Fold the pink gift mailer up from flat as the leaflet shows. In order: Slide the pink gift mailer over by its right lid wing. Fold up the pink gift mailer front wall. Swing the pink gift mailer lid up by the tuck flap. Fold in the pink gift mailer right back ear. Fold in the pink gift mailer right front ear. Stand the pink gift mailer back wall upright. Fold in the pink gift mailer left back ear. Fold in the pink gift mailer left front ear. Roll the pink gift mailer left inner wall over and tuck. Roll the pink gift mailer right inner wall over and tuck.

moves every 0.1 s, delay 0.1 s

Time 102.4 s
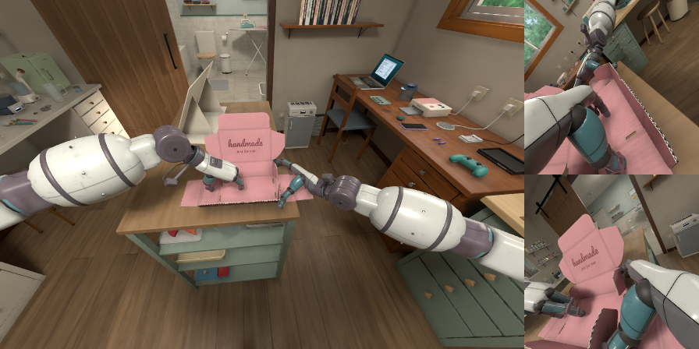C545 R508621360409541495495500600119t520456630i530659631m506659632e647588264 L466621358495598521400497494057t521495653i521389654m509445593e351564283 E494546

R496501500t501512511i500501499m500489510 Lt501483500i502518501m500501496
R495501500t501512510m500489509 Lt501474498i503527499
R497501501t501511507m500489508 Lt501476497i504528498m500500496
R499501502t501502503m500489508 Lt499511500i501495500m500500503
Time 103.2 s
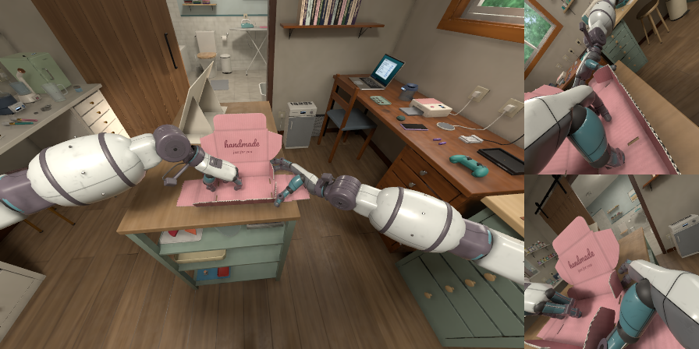C545 R508620360409541496496500600119t522463637i530659631m505637652e647590264 L465621358495598521400496494045t521489653i521402654m509446593e352564283 E494546

R502501500t500516510i499490506m501494499 Li501480500
Rt500520510i499488506m501491501 Li501481500
Rt500515508i500491505m501491502 Li501482499
R501500502t500511505i500494503m500489502 Li502485499
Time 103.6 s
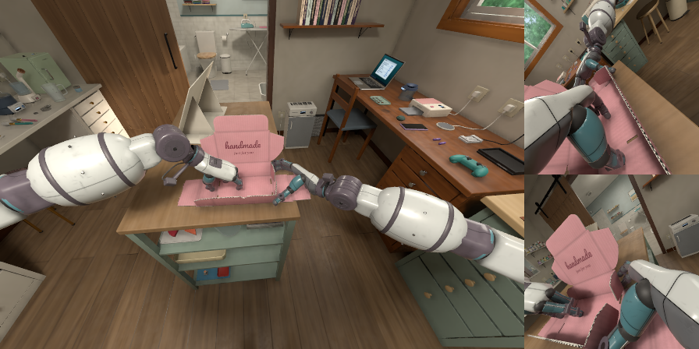C545 R509620359409541496495500600119t522476645i529648637m506636650e647589264 L465620358495598521400496494051t521491653i521393655m509446593e351564283 E494546

R502500502i500496503m500488503
Rt499508502i500496503m500488503
R501501501t500509502i500495504m501487504 Li502491499
Rt500511502i500494504m500487504 Li502494500
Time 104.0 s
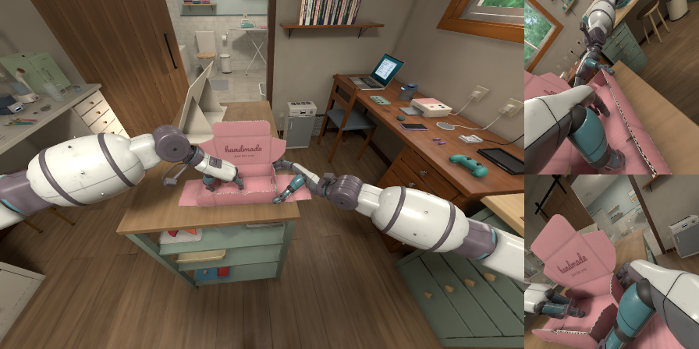C545 R509620360409541496496500600119t521480647i529643641m505633652e648588264 L465621358495598521400496494054t521491653i521386654m509446593e351564283 E494546

R500501500t500511503i500494504m500485504 Li502497500
Rt500512503i500495503m500485503 Li502499500
Rt500512504i500496503m500483503 Li502501500
Rt500513503i500496502m500483502 Li502502501
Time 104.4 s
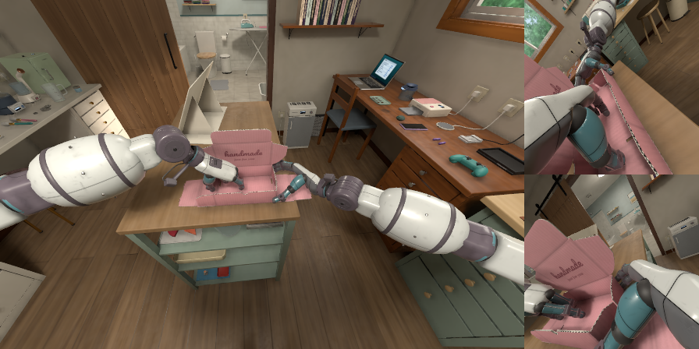C545 R509620360409541497496499600119t521483648i529636645m506632654e648589263 L465621358495598521400496494054t521491653i521386654m509446593e351564283 E494546

Rt500513503i500496502m500482502 Li503503501
Rt500514503i500496502m500481502 Li503504501
Rm500479502 Li503505501
Li503506501
Li503507501
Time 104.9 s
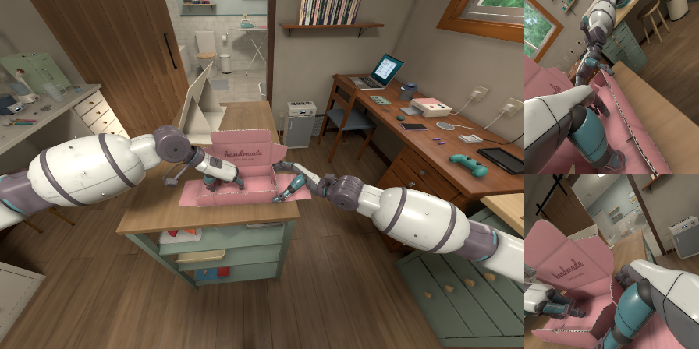C545 R509620359409541497496499600119t522483649i529633648m505632654e648589263 L466621358495598522400497494054t521491653i521387654m509446593e351564283 E494546

L498507500i503508501
Rt499512502i500496501 L498501500i503509501
L498492500i503510501
L498481499498498502500i503510501e499487504
L499471499498495499500i500503500
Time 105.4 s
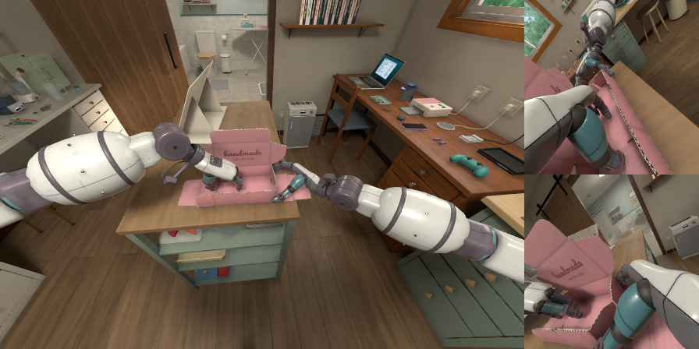C545 R509619359409541496496499600119t523483649i529633648m506632654e648589262 L465619358493598521400495494049t521491653i523396655m509446593e352564283 E494546

L499468499496489496500i498497500
Ri500495502m500479502 L498470498494482492500
L496471498493476489500
L495474496492473487500
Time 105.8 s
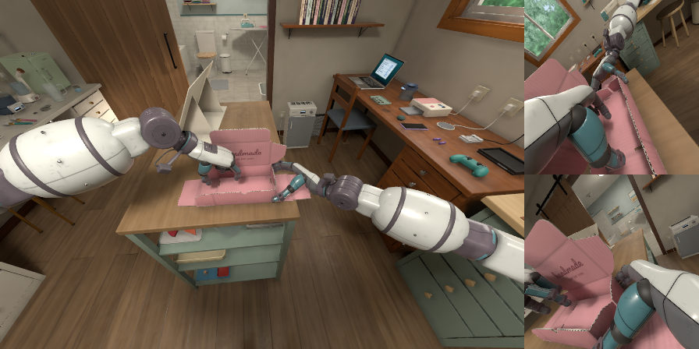C545 R509619359409541496495499600119t523484649i529633648m506632654e648588263 L465606357498599513403501475050t521491653i522395655m509446593e349559282 E494546

L495476496492473487500e486493480
Rt497512502i501494502m500478502 L496478497492474487500e488493482
L497480500493476488500e490494485
L497484504494479490500
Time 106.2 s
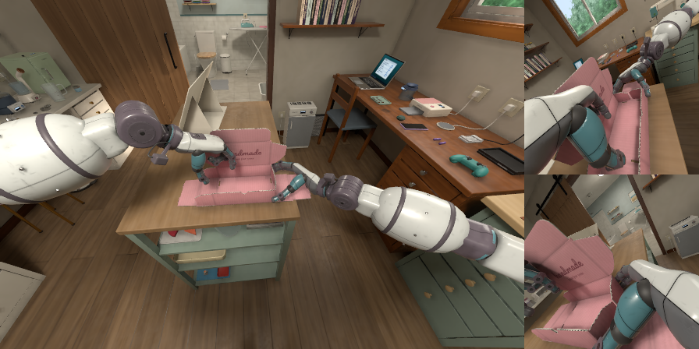C545 R509619359409541496496499600119t523484649i530633648m506632654e648588263 L464596355513599503421512440050t521491653i522394655m509446593e344556274 E494546

L497490512496485493500
L497495521498492496500
Rt496512502i500493502 L497500529
L498502532500499500500
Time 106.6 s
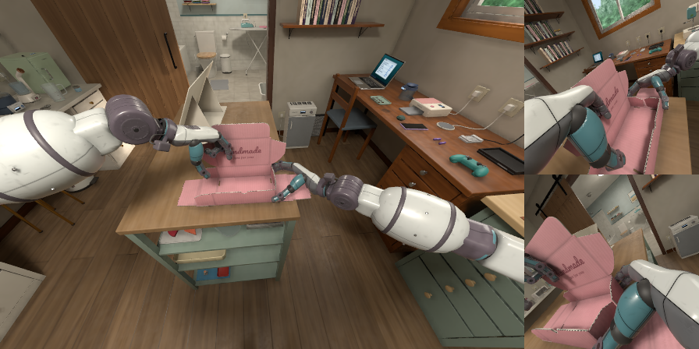C545 R509619359409541496496499600119t523483649i530633648m506632654e648589263 L463592361521598501434515426050t521491653i522394655m509446593e343556273 E494546

L497503534
L498503534
L497503535e512500518
L497503533i499497499
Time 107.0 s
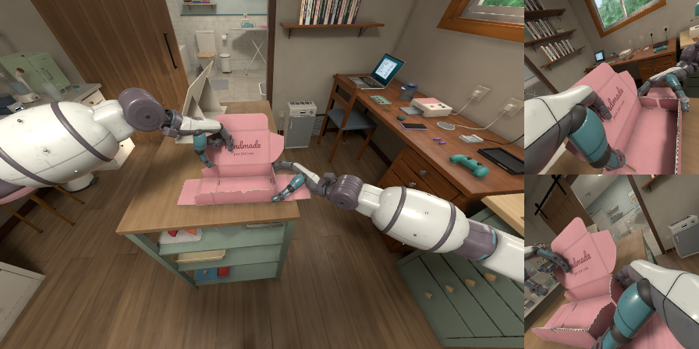C545 R509619360409541497496500600119t525483649i530635648m506632654e648589263 L463593374521598501434514426049t521491653i523397655m509446593e348558280 E494546

L498502526i498495499
Rt492514502i501488503m501479502 L498502515i498493499
L496501500i497493499
L491500485i498494500
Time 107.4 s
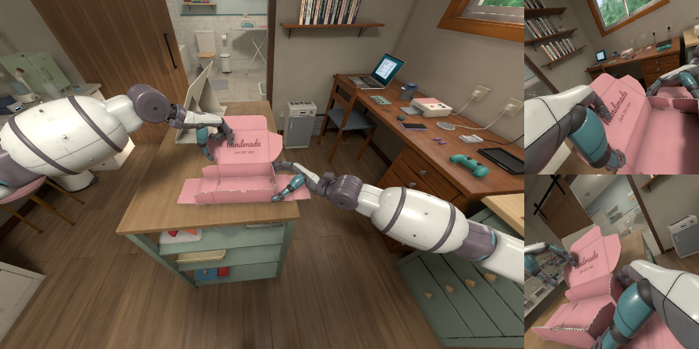C545 R509619360409541497497500600119t526482649i530635647m506632654e648589262 L462593383521598501434515426049t521491653i522395654m509446593e352558285 E494546

L483500467i498495500
Rt492514502i500491503 L476500455i499498500
L472502451i499500500e470491451
Ri500495502 L468504456i499501500e473488451
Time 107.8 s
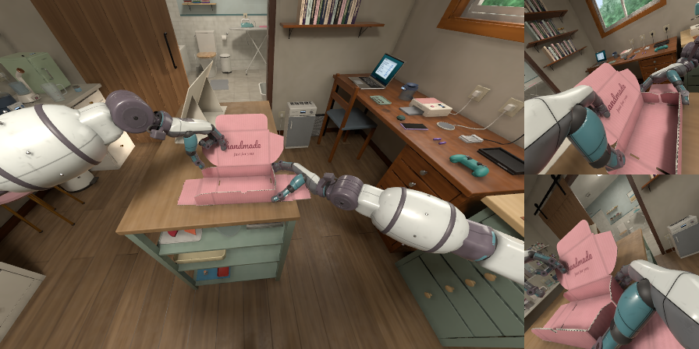C545 R509619359409541497496500600119t523483649i530632648m506632654e648589262 L454593369521598502434515426052t521491653i520390654m509446593e344557275 E494546

L461510468i500502500e477490453
L455517480i501503500e482493458
L454522492e487497466
L459523502i501502500e492500477
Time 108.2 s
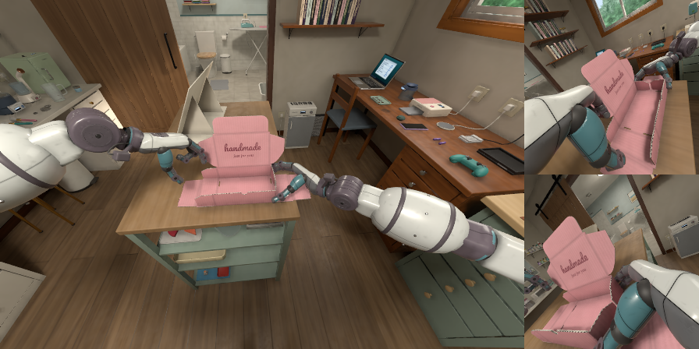C545 R509620359409541497496499600119t522483649i530632649m507632654e648589263 L438598358520598502434515426051t521491653i520392654m509446593e334553256 E494546

L472524516e500505497
L485524525499500500500
Rt498513502m500478502 L495519524
L499513517
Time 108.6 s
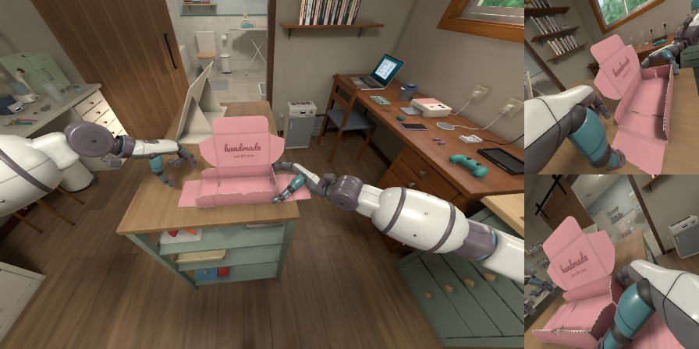C545 R509620359409541496496499600119t522483649i530632649m507632654e648589263 L428607365521598501434515426050t521491653i521393654m509446593e333555253 E494546

hold
R500501500 L499501502
hold
hold
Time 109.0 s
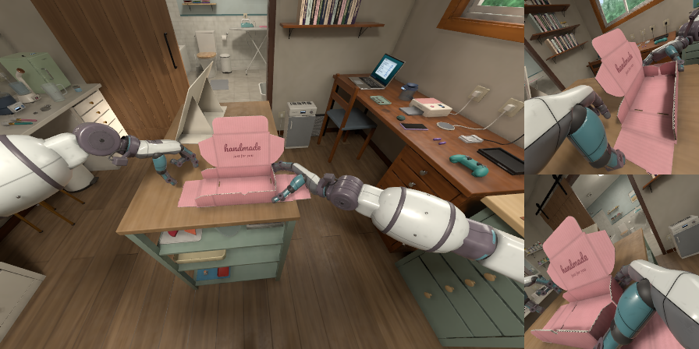C545 R509620359409541496496499600119t522483649i531632649m507632654e648588263 L427609368521598501434515426050t521491653i521393654m509446593e335557256 E494546

hold
hold
hold
L501499500
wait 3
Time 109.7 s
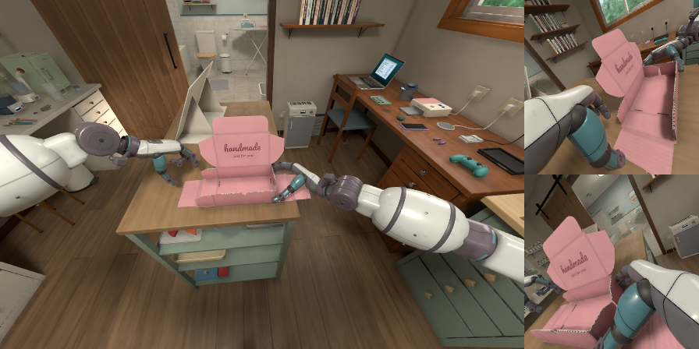C545 R509620359409541496496499600119t522483649i531632649m507632654e648588263 L428609368521598501434515426050t521491653i521393654m509446593e335557256 E494546

Rt499513502i499494501 L501511505
L504521509
L513522506
L521514500500499500500
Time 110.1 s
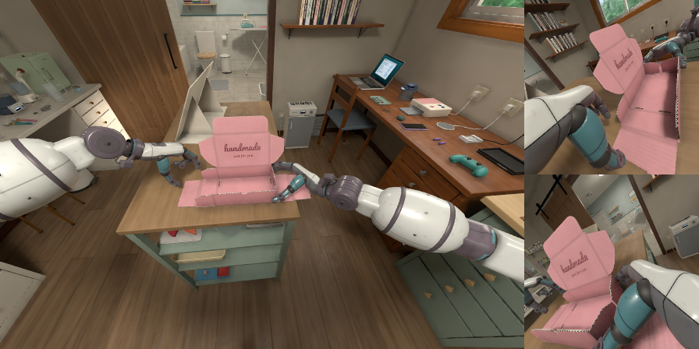C545 R509620359409541496495499600119t523483649i530632648m507632654e648588263 L429614370521598501434515426050t521491653i521393654m509446593e336559258 E494546

L521507491
L515503486
L508500482e495494491
L505500480
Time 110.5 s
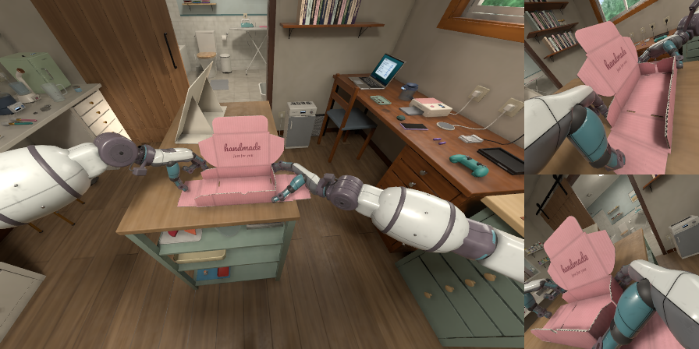C545 R509620359409541496495499600119t524483649i530632648m507632654e648588263 L436617366521598501435515425050t521491653i521393654m509446593e337561259 E494546

L506500481
L509500482
L512500484i501501501
L514500486
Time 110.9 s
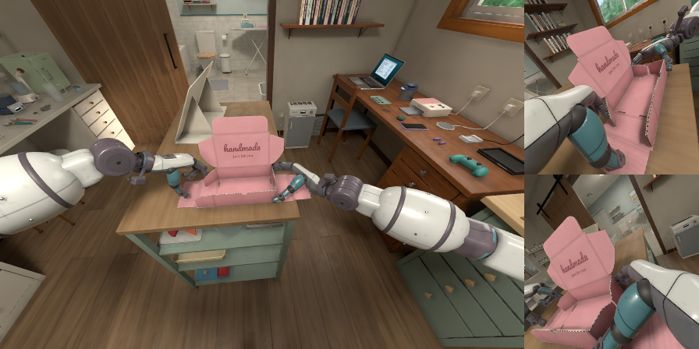C545 R509620359409541496495499600119t523483649i530632648m507632654e648588263 L439617359521598502435515425051t521491653i521393654m509446593e335559255 E494546

L518500489
L518500493i501502500
L514501496
hold
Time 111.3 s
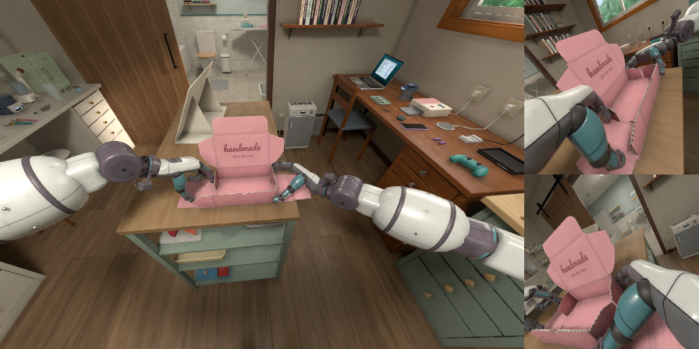C545 R509620359409541496495499600119t523483649i530632648m507632654e648587263 L445617355521598501435515425050t521491653i521395655m509446593e335560255 E494546

L497500498i502498500
L487500497
L476500489
L469500478i499499500
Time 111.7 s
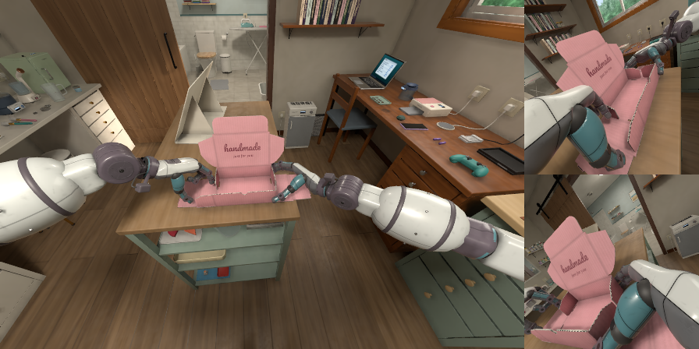C545 R509620359409541496495499600119t523483649i530632648m507632655e648587263 L442617353521598501435515425050t521491653i523394655m509446593e334560254 E494546

L469500468
L473501462
L481501458
L490500457
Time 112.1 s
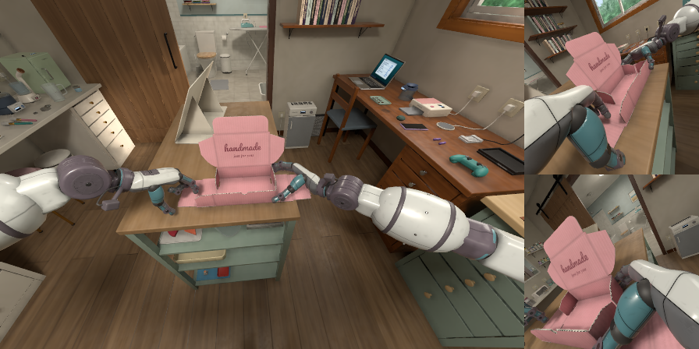C545 R509620359409541496495499600119t524483649i530632648m507632655e648588263 L431617340521598502435515425051t521491653i521393655m509446593e329554239 E494546

L502500462
L511500471
L519500487
L522500502e502508516
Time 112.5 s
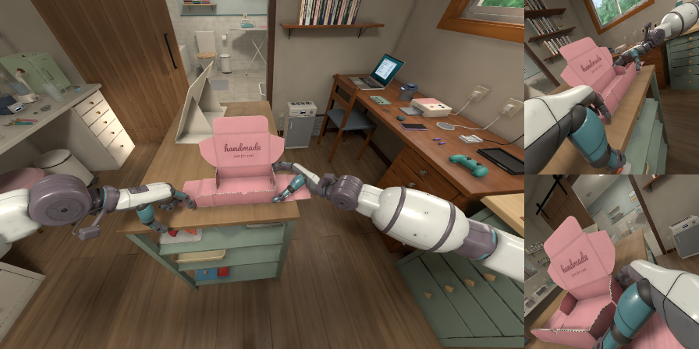C545 R509620359409541496495499600119t524483649i530632648m507632655e648588263 L431617326521598502435515426051t521491653i521393655m509446593e326547226 E494546

L519501513e504511524
L511501518e504509522
L505500520
L502500520
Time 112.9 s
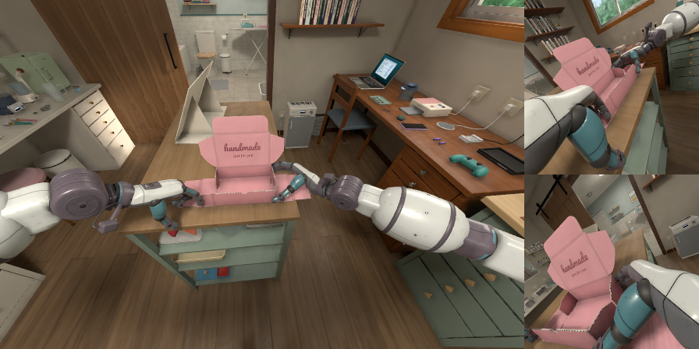C545 R509620359409541496495499600119t524483649i530632648m507632655e648588263 L438617331521598501435515426050t521491653i521394655m509446593e327551233 E494546

L504500520
Rt496513502m499479502 L506500520
L510500518
L513500516
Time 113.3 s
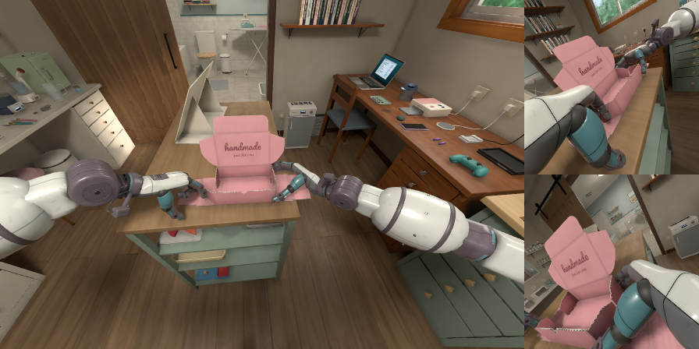C545 R509620360409541497496499600119t525483649i530632648m506631655e648589263 L440617339521598501435515426050t521491653i522394655m509446593e329554241 E494546

L516500513
L517500510i500498499
L513500507
Li500495499
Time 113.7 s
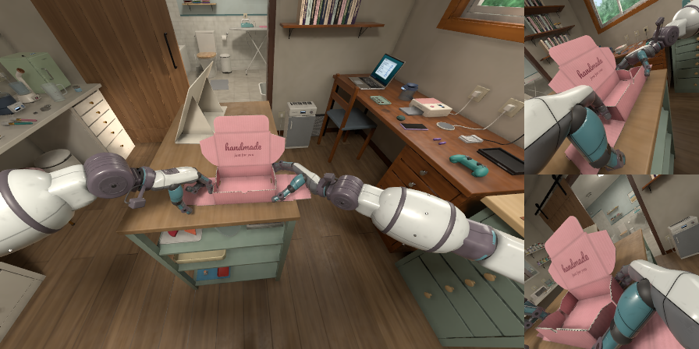C545 R510620360409541497496499600119t524483649i530632648m506632654e648589263 L446617343521598501435515425048t521491653i521398655m509446593e332558248 E494546

Rt495513502i501494502 L496500500i500493500
L486500498i500491500
L475495499500501500500i500493500
L469491502500502500500i500500501
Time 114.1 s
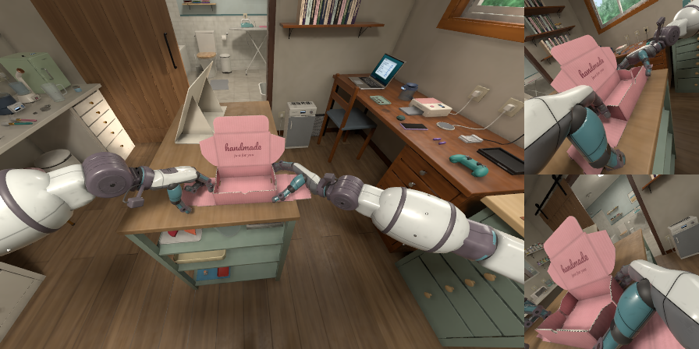C545 R510620360409541497496499600119t523483649i530632648m506632655e648589262 L443616343521598501435515426052t521491653i521391654m509446593e332558247 E494546

L472489507502508499500i500503500
L479491511504515499500e498492499
L485494515505521498500e503504509
L489496517506525498500e507517515
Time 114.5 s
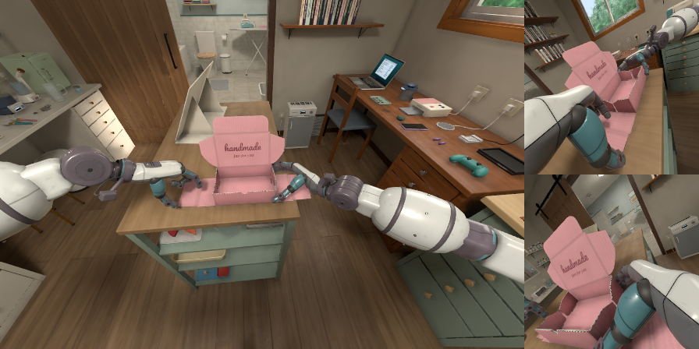C545 R509620359409541497496499600119t522483649i530632648m506632655e648589263 L433612347522598502425518436050t521491653i521393654m509446593e330554243 E494546

L492498517507528497500
L492498517507529497500
L493497517507529497500
L493497517507528497500
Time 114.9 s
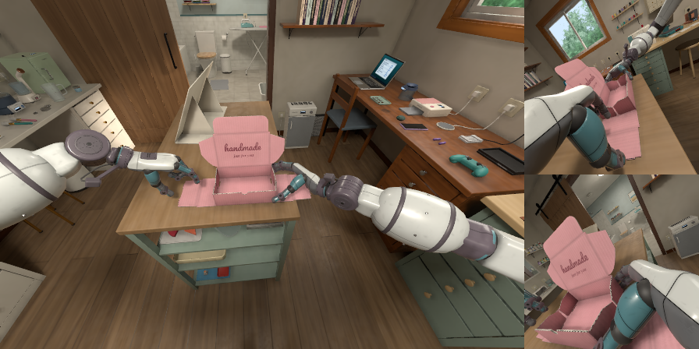C545 R509620359409541497496499600119t522483649i531632648m506632655e648589263 L430611353527596503408527471050t521491653i521393654m509446593e333561250 E494546

L495498512505520498500
L498500506502510500500
hold
hold
